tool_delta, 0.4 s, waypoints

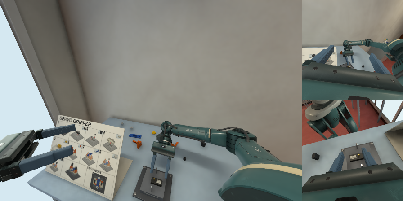R 35 474 292, -27 58 -77, -95 -1 32, 55. L -220 196 209, 83 7 55, 55 -12 -82, 110. Base. Camera 1360, 0 39 92, 100 0 0

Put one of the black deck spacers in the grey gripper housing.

R499467488478496517498 L499500500 B500500500
